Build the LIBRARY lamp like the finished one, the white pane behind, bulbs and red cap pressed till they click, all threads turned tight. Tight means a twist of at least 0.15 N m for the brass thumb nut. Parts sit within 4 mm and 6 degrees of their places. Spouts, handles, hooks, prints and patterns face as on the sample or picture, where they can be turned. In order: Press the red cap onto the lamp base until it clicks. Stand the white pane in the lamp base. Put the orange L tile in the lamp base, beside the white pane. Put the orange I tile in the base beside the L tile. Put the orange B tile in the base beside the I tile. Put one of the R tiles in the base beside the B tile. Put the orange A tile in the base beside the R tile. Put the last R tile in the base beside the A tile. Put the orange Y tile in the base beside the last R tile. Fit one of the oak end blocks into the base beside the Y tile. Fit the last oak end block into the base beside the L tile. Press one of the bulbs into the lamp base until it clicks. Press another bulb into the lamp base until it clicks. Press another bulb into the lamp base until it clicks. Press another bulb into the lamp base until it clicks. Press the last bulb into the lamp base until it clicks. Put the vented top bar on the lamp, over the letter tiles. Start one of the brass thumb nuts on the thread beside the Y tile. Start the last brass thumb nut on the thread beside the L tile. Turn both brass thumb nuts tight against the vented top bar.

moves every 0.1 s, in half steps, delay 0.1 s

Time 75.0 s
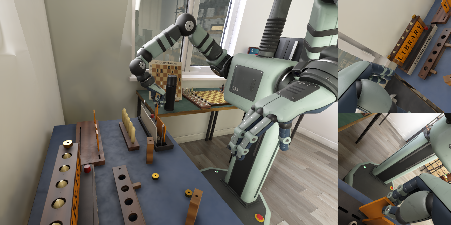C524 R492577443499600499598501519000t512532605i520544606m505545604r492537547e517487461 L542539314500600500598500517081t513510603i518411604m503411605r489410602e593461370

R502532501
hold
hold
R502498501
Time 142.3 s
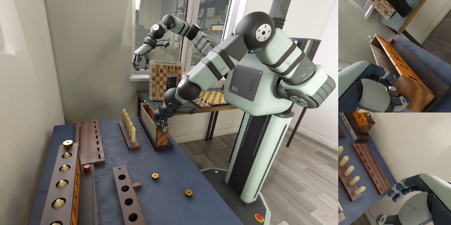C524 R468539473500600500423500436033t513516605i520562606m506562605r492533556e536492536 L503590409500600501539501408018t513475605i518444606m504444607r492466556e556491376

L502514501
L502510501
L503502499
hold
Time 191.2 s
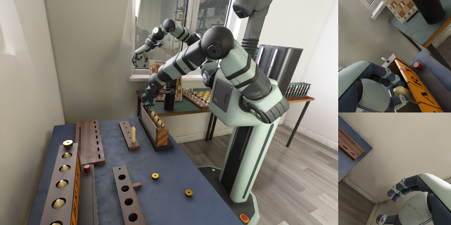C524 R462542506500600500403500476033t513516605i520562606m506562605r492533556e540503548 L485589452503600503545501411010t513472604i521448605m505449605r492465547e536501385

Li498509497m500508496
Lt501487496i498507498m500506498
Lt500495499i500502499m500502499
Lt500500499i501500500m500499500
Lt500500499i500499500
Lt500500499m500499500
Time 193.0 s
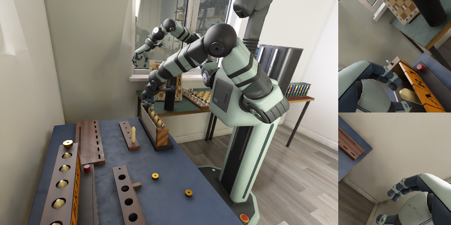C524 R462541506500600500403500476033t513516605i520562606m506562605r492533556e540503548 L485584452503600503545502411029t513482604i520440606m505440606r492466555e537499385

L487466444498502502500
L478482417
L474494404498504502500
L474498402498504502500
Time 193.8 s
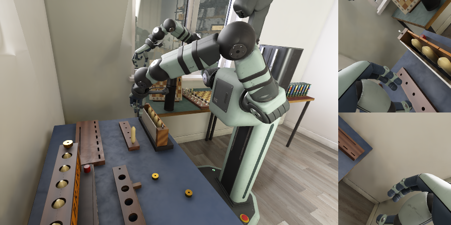C524 R462541506500600500403500476033t513516605i520562606m506562605r492533556e540503548 L476578420501600501542501409029t513482604i520440606m505440606r492466555e542499368

L488524450
L497524479498500500500
L501516494
hold
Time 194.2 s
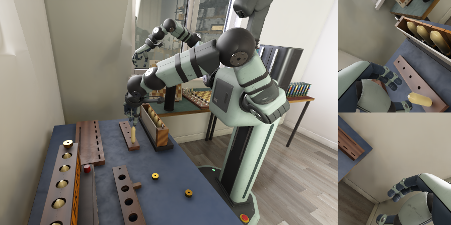C524 R462541506500600500403500476033t513516605i520562606m506562605r492533556e540503548 L473584409501600500541500409029t513482604i520440606m505440606r492466555e541502364

hold
hold
L502510500
L502522500
L502530498
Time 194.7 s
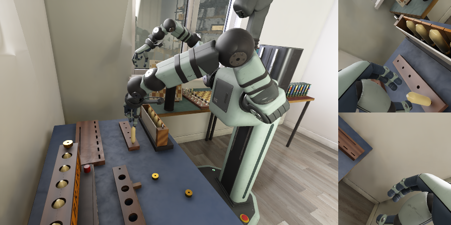C524 R462541506500600500403500476033t513516605i520562606m506562605r492533556e540503548 L473585409501600500541499409029t513482604i520440606m505440606r492466555e541503364

L502528498
L502524498
L502518498
hold
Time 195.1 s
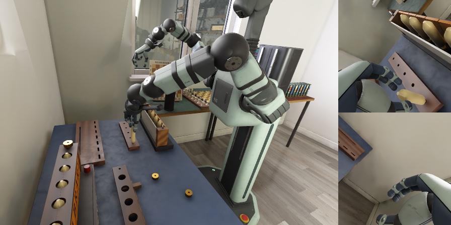C524 R462541506500600500403500476033t513516605i520562606m506562605r492533556e540503548 L473590409501600500541499409029t513482604i520440606m505440606r492466555e538506364

hold
hold
hold
Lt500494500i498504500m498505500
Lt500492501i498503501m498504501
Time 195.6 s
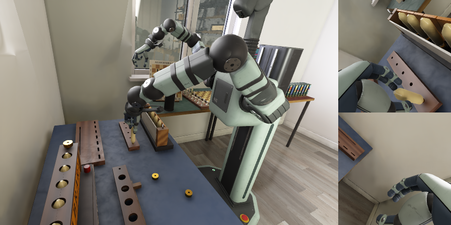C524 R462541506500600500403500476033t513516605i520562606m506562605r492533556e540503548 L473592409501600500541499409029t513482604i520440606m505440606r492466555e538506364

Lt501492500i499503500
Lt501494500i500504500m500504500
Li500505500m500505499
Lm500505499
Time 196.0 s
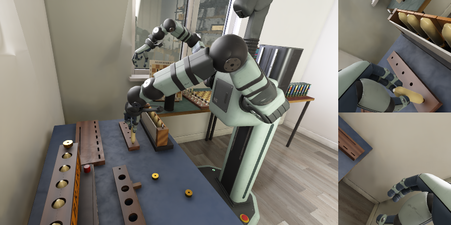C524 R462541506500600500403500476033t513516605i520562606m506562605r492533556e540503548 L473592409501600500541499409017t513473605i518444606m503444606r492466555e538506364

Li499505499m500504499
Lt500496499i499506498m500505499
Lm500505499
Lt499495498m500506498
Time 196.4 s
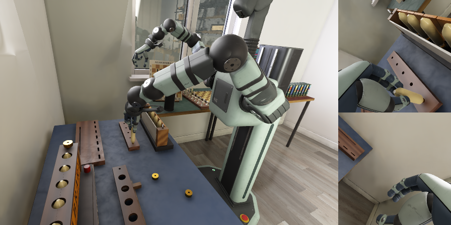C524 R462541506500600500403500476033t513516605i520562606m506562605r492533556e540503548 L473592409501600500541500409013t514474605i517448606m503449606r492466555e538506364

Lt499494498
Lt499492498
hold
L502488500
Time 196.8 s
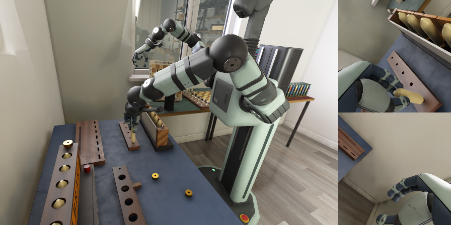C524 R462541506500600500403500476033t513516605i520562606m506562605r492533556e540503548 L473592409501600500541500409012t513474605i517448605m503451605r492466555e538506364

L502478500
L502472498
L502474498
hold
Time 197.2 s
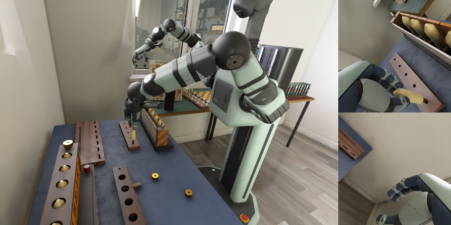C524 R462541506500600500403500476033t513516605i520562606m506562605r492533556e540503548 L473588409501600500541499409012t513474605i517448605m503451605r492466555e539504364

hold
L502498498
L502498498
L502496502
L504490515
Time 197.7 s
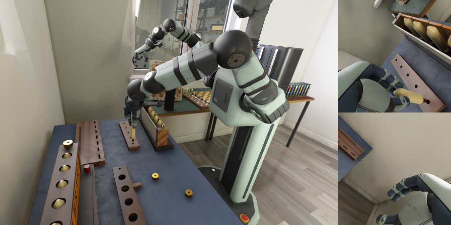C524 R462541506500600500403500476033t513516605i520562606m506562605r492533556e540503548 L473587409501600500541499409012t513474605i517448605m503451605r492466555e540504364

L508480533500502500500e499494510
L511464558
L514452578500502500500
L515446591
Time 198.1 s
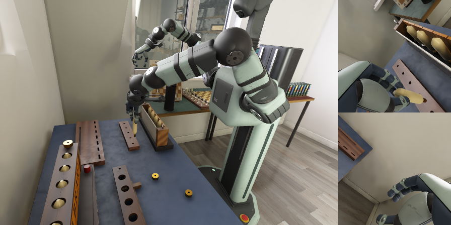C524 R462541506500600500403500476033t513516605i520562606m506562605r492533556e540503548 L473584414501600500540499409012t513474605i517448605m503451605r492466555e540501367

L516444595500504502500
L516446593
L516448595500504500500
L518458599500504500500
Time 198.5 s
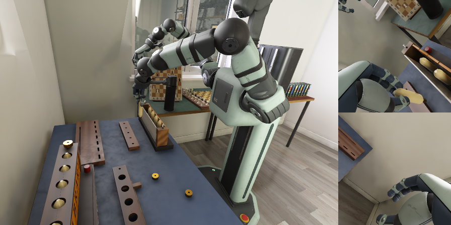C524 R462541506500600500403500476033t513516605i520562606m506562605r492533556e540503548 L476573433500600499538499408012t513474605i517448605m503451605r492466555e542496378

L517474601500504500500
L516510593
L512546578500502500500
L508568549500502502500
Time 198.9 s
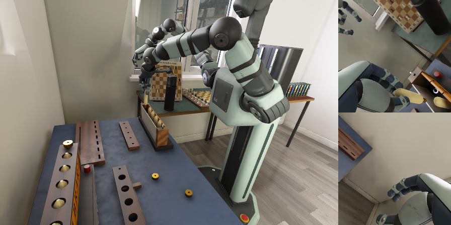C524 R462541506500600500403500476033t513516605i520562606m506562605r492533556e540503548 L480567457501600498536498407012t513474605i517448605m503451605r492466555e540495391

L505574521500502502500
L503560504
L502540500
L502518498
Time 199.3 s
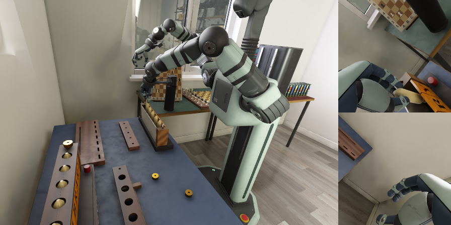C524 R462542506500600500403500476033t513516605i520562606m506562605r492533556e540503548 L481582464500600498535498406012t513474605i517448605m503451605r492466555e535501397

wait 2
L502498498
hold
L502502498
L502506498500500498500
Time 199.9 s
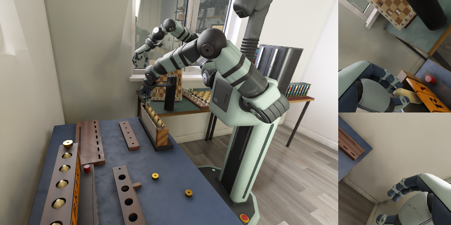C524 R462541506500600500403500476033t513516605i520562606m506562605r492533556e540503548 L481584464500600498535498406012t513474605i517448605m503451605r492466555e534502397

L502510498
L502512498
L502512498
L502512498
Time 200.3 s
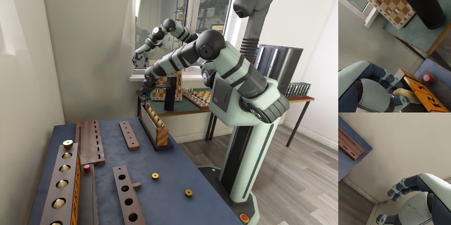C524 R462541506500600500403500476033t513516605i520562606m506562605r492533556e540503548 L481586464501600498535498406012t513474605i517448605m503451605r492466555e533503397

hold
hold
hold
hold
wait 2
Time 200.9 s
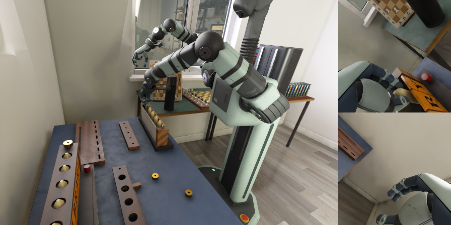C524 R462541506500600500403500476033t513516605i520562606m506562605r492533556e540503548 L481588464501600498535498406012t513474605i517448605m503451605r492466555e533504397

hold
L502502498t501488497i502504499m502504498
L502508496t502478492i501509497m502508496r500500497e493512493
L503514494i500510496m501509495e491514493
L503518494t502476490i499511495m500512494
L503524494t502474489i498512496m500513494r500500498
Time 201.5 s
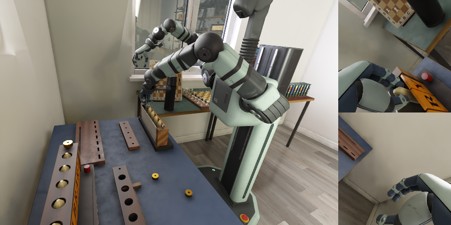C524 R462541506500600500403500476033t513516605i520562606m506562605r492533556e540503548 L481589464500600498535498406011t514473605i520449605m505450605r492466553e532505396

L505528495t502472487i498513495m500514493r500500498
Lt502472487r500500498
Lm498514493r500500498
Li497513495r500500498
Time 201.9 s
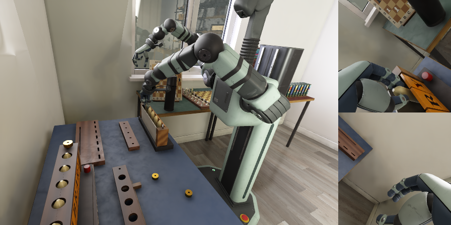C524 R463541506500600500403500476033t513516605i520562606m506562605r492533556e540503548 L480589464499600499535499406010t514472604i520449605m507449605r492466551e532506396

hold
Lt503475489i498512496m500514494r500499498
L504514497t503478491i498511496m501512495
L504504499t502479492i498510497m500511496
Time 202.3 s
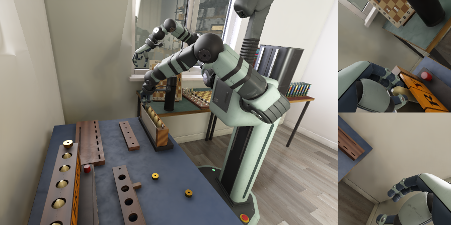C524 R463541506500600500403500476033t513516605i520562606m506562605r492533556e540503548 L481589463500600499535499406009t513471604i520449605m504449605r492466548e532506396

L504494501t501481493i498509497r499499499
L504488501t501481493m500510495
L502488500t501485495i499507498m501508497
Lt501483494m500508496
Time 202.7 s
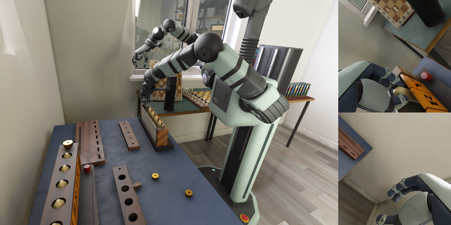C524 R462542506500600500403500476033t513516605i520562606m506562605r492533556e540503548 L481589463501600498535497406010t513472605i520449605m504450606r491464547e532505396

Lm499509496
hold
Lt501487496i498506498m500507497
Lt500495499i499502499m500502499
Lt501500500i500499500m500499500
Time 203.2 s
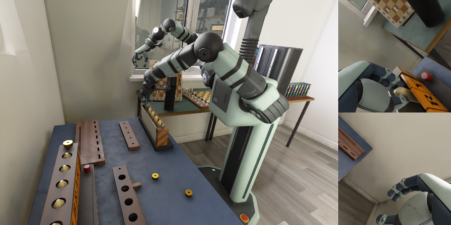C524 R462541506500600500403500476033t513516605i520562606m506562605r492533556e540503548 L481588463501600498535498406011t513473605i520448605m505449606r491464547e532505396

Lt500500499
Lt500500499i501499500m500498500
Li500498500
Lt500503500i500496500m500497500
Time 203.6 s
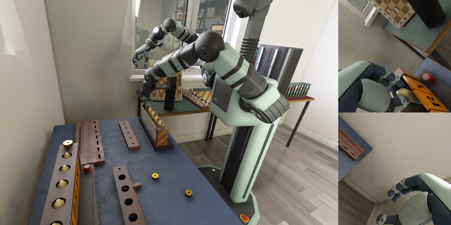C524 R462541506500600500403500476033t513516605i520562606m506562605r492533556e540503548 L481587464501600498535498406014t513474605i521447605m505448606r491464547e533504396

Lt500507500i500494500m500494500r500501502
Lt500510500i500492500m500491500r501502505
Lt499507500m501493499r501502506
Lt499503500i499497500
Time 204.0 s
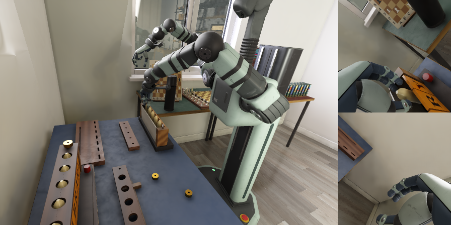C524 R462541506500600500403500476033t513516605i520562606m506562605r492533556e540503548 L481587464501600498535498406029t513482605i521440605m505440606r491466550e533504396

Lr500500504
L504496501
L504484501
L502470496m500498501
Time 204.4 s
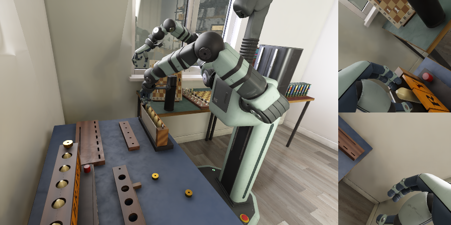C524 R462541506500600500403500476033t513516605i520562606m506562605r492533556e540503548 L481587463501600498535498406032t512484605i520438605m505439605r492466555e533504396

L502458482500496502500
L503456462502490500500
L505476432502480500500
L504500406500472500500m500501500
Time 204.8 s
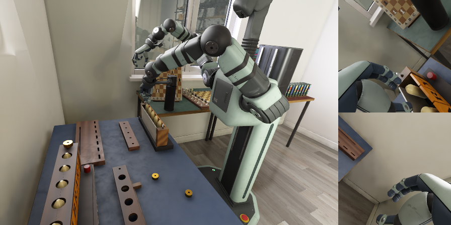C524 R462541506500600500403500476033t513516605i520562606m506562605r492533556e540503548 L481579458501600499540498408033t512484605i520438605m505437606r492466555e536500393

L503512396500468500500
L503516396500466500500
L503516398500464500500
L503516398500462500500
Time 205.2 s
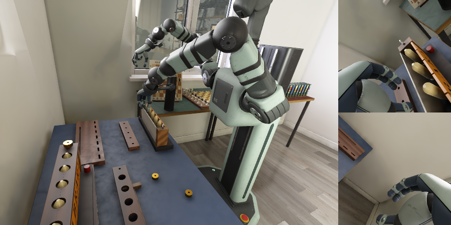C524 R462541506500600500403500476033t513516605i520562606m506562605r492533556e540503548 L481581439501600499558498419033t512484605i520438605m505438606r492466555e542495380

L503516396500458500500
L505516396500458500500
L505518396500456500500
L503518396500456500500e520504454
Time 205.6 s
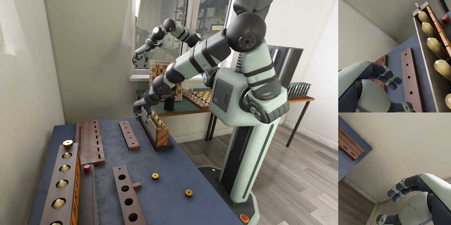C524 R462541506500600500403500476033t513516605i520562606m506562605r492533556e540503548 L481585414501600499582499443033t512484605i520438605m505438606r492466555e548493370

L503516396500456500500
L503516396500456500500
L503516396500456500500
L505516396500456500500
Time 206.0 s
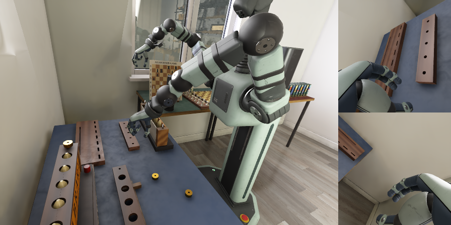C524 R462541506500600500403500476033t513516605i520562606m506562605r492533556e540503548 L481589391501600500596499474033t512484605i520438605m505438606r492466555e552494361

L505516398500456500500
L505518398500458500500
L503518396500460500500
L503518396498462500500
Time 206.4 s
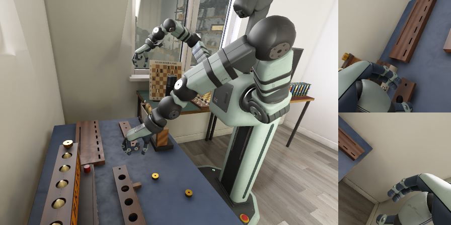C524 R462541506500600500403500476033t513516605i520562606m506562605r492533556e540503548 L482593369501600500600499505033t512484605i520438605m505438606r492466555e556496354

L503516398498464500500
L505516400500466500500
L504522404500470502500e502528468
L505530416500476502500
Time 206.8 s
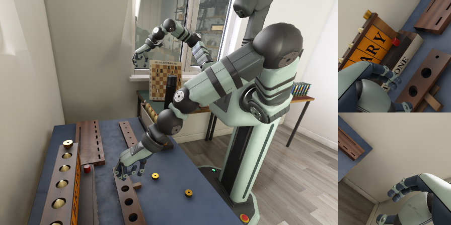C524 R462541506500600500403500476033t513516605i520562606m506562605r492533556e540503548 L482597347501600500595499532033t512484605i520438605m505438606r492466555e557499349

L505534446498484500500
L503532478498492500500
L501518496
hold
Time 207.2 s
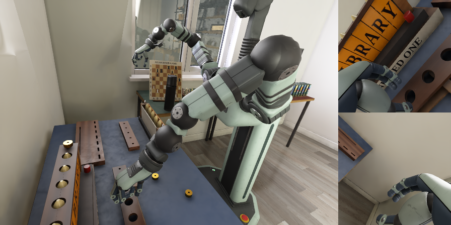C524 R462541506500600500403500476033t513516605i520562606m506562605r492533556e540503548 L482604338501600500591499541033t512484605i520438605m505438606r492466555e555505345

hold
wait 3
L500500502
hold
hold
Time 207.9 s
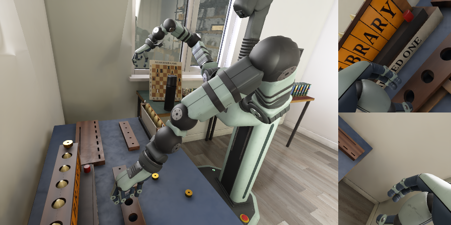C524 R462541506500600500403500476033t513516605i520562606m506562605r492533556e540503548 L482604338501600500591499541033t512484605i520438605m505438606r492466555e555505345

hold
Lt500503500i500497500m500497500
Lt500506500i500493500m500493500
Lt500509500i500490500m500490500
Lt500511500i500489500m500489500
Lt500509500
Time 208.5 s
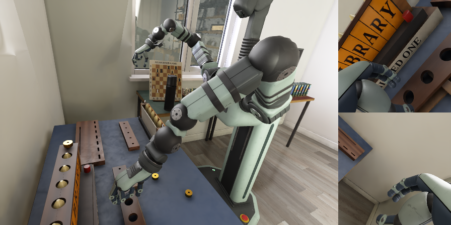C524 R462541506500600500403500476033t513516605i520562606m506562605r492533556e540503548 L482604338501600500591499541041t512487605i520434605m505434606r492466555e555505345

hold
hold
hold
L502506500
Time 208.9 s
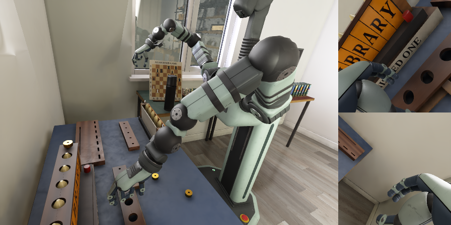C524 R462541506500600500403500476033t513516605i520562606m506562605r492533556e540503548 L482604338501600500591499541061t512498605i520424605m505425606r492466555e555505345

L504518501
L504526501
L504524499
L502516498
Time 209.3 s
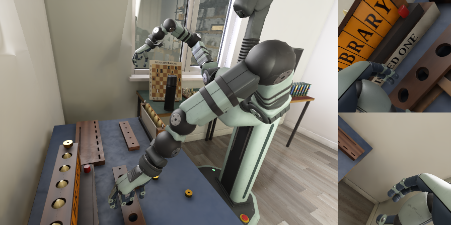C524 R462541506500600500403500476033t513516605i520562606m506562605r492533556e540503548 L482608338501600500591499541061t512498605i520424605m505425606r492466555e553507344

hold
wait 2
Lt500497500i500503500m500503500
Lt500496500i500505500m500505500
Lt500496500
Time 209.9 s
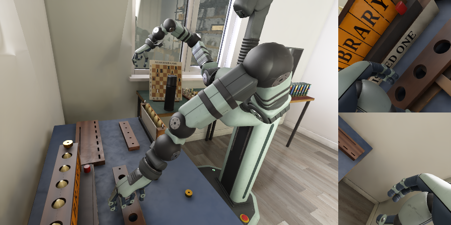C524 R462541506500600500403500476033t513516605i520562606m506562605r492533556e540503548 L482610338501600500591499541060t512497605i520425605m505425606r492466555e552509344

Lt500496500i500505500m500505500
Lt500496500i500505500m500505500
Lt500496500i500505500m500506500
Lt500496500i500505500m500506500
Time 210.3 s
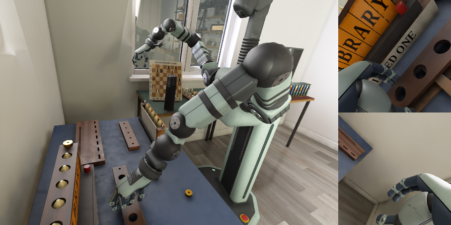C524 R462541506500600500403500476033t513516605i520562606m506562605r492533556e540503548 L482610338501600500591499541048t512492605i520431605m505432606r492466555e552509344

Lt500501500i500505500m500503500
Lt500498500i500501500m500502499
Lt501491499i500502499m500504498r500500499
Lt501485498i500504499m500506498r500500497
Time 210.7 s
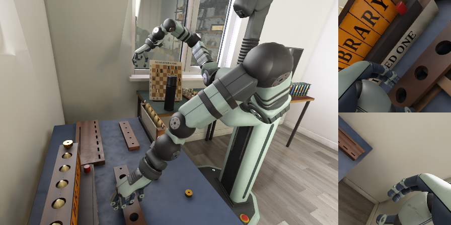C524 R462541506500600500403500476033t513516605i520562606m506562605r492533556e540503548 L482610338501600500591499541045t512493605i520435606m505435606r492466555e552509344

Lt501484498i499506499m500507498
L502494500t501484498i499508499m500509498
L502486500r500500498
L502480500r500500498
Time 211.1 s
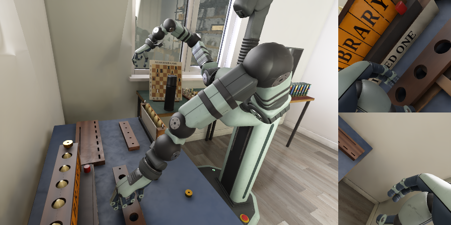C524 R462541506500600500403500476033t513516605i520562606m506562605r492533556e540503548 L482610338501600500591499541042t513490604i520435605m506435605r492466552e552508344

L502480500r500500498
L502484500
Lt500485498r500500498
L500496500
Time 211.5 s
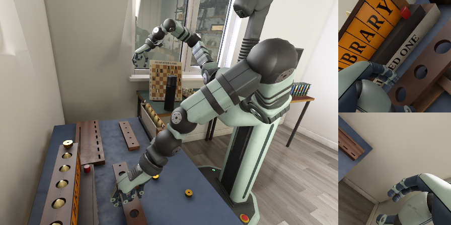C524 R462541506500600500403500476033t513516605i520562606m506562605r492533556e540503548 L483606338501600500591499541042t513490604i520435605m506436605r492466550e554506344

hold
Lr500499499
Le503508490
Le511520475
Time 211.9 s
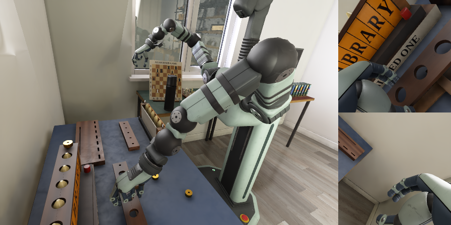C524 R462541506500600500403500476033t513516605i520562606m506562605r492533556e540503548 L482606338501600500591499541042t513490604i520435605m506436605r492466549e554506344

Lr500499499e516528468
Le516530468
L504496502e513524475
L504482513e507500495
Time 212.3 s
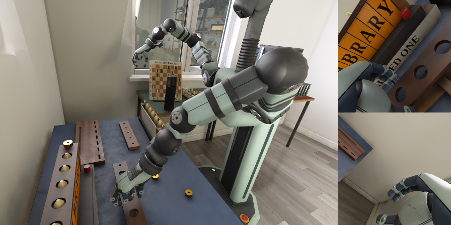C524 R462541506500600500403500476033t513516605i520562606m506562605r492533556e540503548 L482606338501600500591500541042t513490604i520435605m506436605r492465548e557511338

L504468529
L503456559
L505454583
L506456598
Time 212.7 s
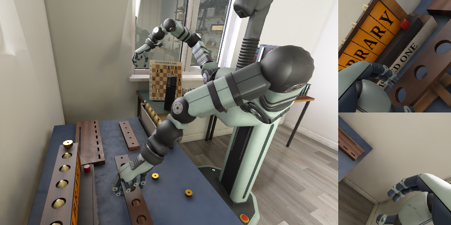C524 R462541505500600500403500476033t513516605i520562606m506562605r492533556e540503548 L483600345500600500591500541042t512490604i520435605m506436605r492464547e558508340

L507462602
L507466606502502500500
L506466608
L508468608500502500500
